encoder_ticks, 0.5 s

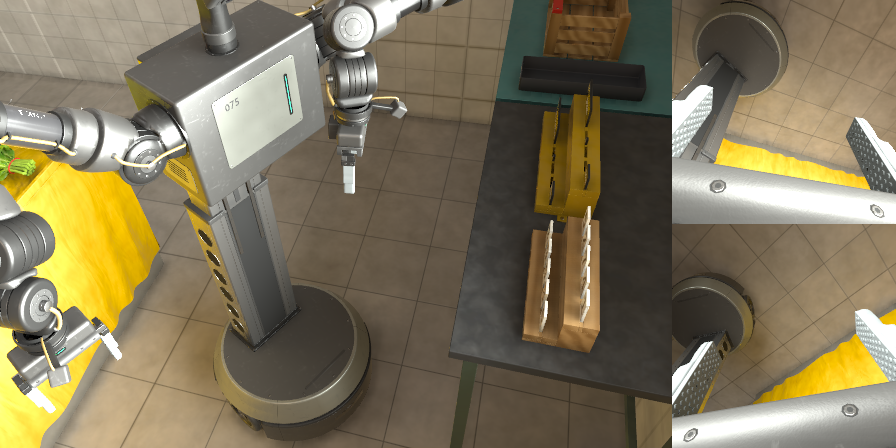R joints 0 138 -24 119 -45 31 121, 319 -567 346, 0 0 -100, 0 -100 0, 110. L joints 123 12 -87 127 -71 30 -111, 344 43 370, -3 -7 -100, 59 -81 4, 110. Torso joints 836. Base. Camera 965 -564 1154, -51 45 -74, 72 69 -8
2046,3618,1772,3400,1533,2403,3425,110,3444,2179,1054,3499,1236,2389,784,110,836,0,0,2048

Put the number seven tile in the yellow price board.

2046,3618,1772,3400,1533,2403,3426,110,3411,2189,1013,3390,1240,2355,1160,110,836,0,0,2048
